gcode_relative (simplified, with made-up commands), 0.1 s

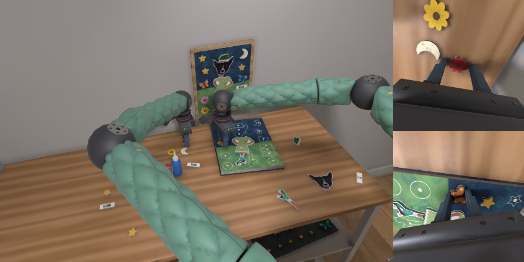R 865 92 31, 0 0 -100, 99 15 0, 29. L 952 238 14, 0 0 -100, 100 -8 0, 51. Base. Camera 5 417 835, 76 -19 -63, -29 -96 -7

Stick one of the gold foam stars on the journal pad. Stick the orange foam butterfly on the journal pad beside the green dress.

T1 G91 G1 X0.3 Y0.2 Z-0.3 A0.2 B0.2 C0.0 S39.2
T2 G91 G1 X-0.3 Y-0.4 Z-0.1 A0.0 B0.0 C0.0 S30.9
